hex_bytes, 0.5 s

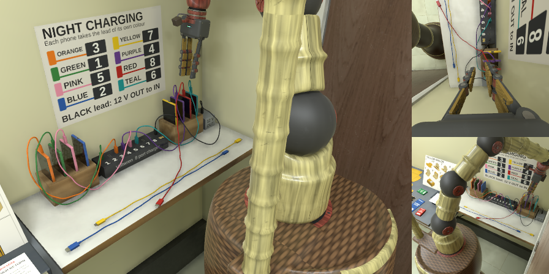R -56 423 1164, -14 98 -11, -72 -3 70, 26. Base. Camera 695, 0 51 86, 100 0 0

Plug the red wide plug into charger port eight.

95925283E8176B1808D34800800800
